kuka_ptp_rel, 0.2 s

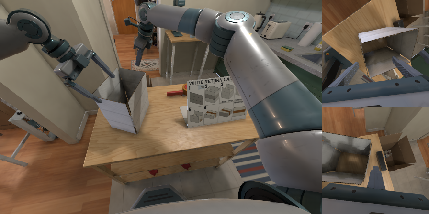R joints 104 9 -99 57 110 -70 -22, 794 36 307, 20 32 -93, 93 -37 7, 0. L joints 99 52 -81 114 104 -79 -50, 567 180 320, 13 -37 -92, 89 -36 27, 128. Torso joints 735. Base. Head -8 48. Camera 134 -10 638, 66 -9 -75, -14 -99 0

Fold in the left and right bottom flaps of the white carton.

R: PTP_REL {A1 -1.22, A2 0.84, A3 -0.34, A4 2.88, A5 -1.60, A6 1.85, A7 1.91}
L: PTP_REL {A1 -2.01, A2 -0.13, A3 -0.52, A4 0.01, A5 -1.97, A6 1.36, A7 -0.33}
